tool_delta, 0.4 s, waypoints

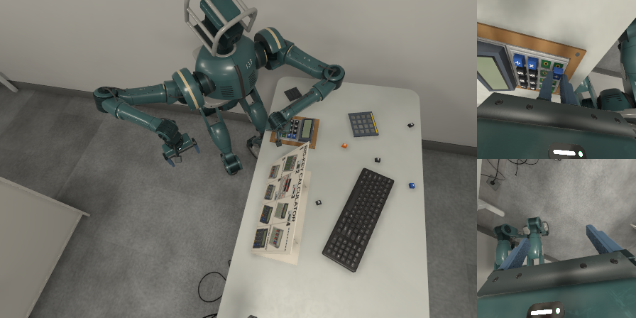R -345 948 515, 0 100 0, -87 0 -49, 110. L 73 1088 708, 9 93 36, -97 0 25, 15. Base. Camera 1134, -11 88 46, 99 12 0

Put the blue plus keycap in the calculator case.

R500500500 L506500513500500500515 B500500500
